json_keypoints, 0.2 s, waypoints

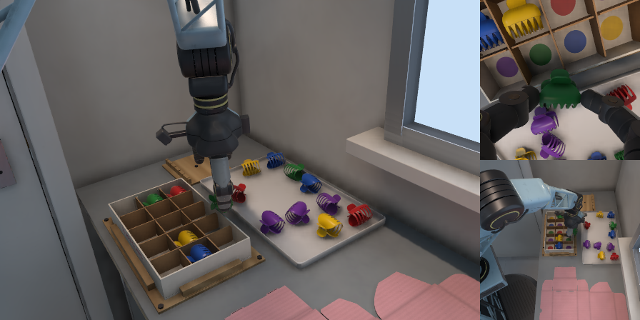R 635 -1 103, 5 4 -100, 79 61 6, 43, tips 0 -34 176, 30 121 160, 0 33 178, -30 120 160. Base. Camera 47 -392 527, 77 45 -46, 47 -88 -8
{"arm": {"points": [629.4, -5.3, 222.9, 610.5, -20.3, 101.2, 660.4, 18.5, 105.1], "thumb": [0.0, -34.0, 175.9], "index": [30.3, 121.4, 159.9], "middle": [0.0, 32.6, 177.8], "ring": [-30.3, 119.8, 160.4]}, "base": [0.0, 0.0, 0.000]}

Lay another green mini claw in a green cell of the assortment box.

{"arm": {"points": [607.0, -5.5, 220.8, 593.8, -24.3, 99.4, 626.7, 25.2, 102.7], "thumb": [0.0, -32.4, 175.3], "index": [30.3, 121.3, 160.0], "middle": [0.0, 30.6, 177.3], "ring": [-30.3, 119.7, 160.4]}}
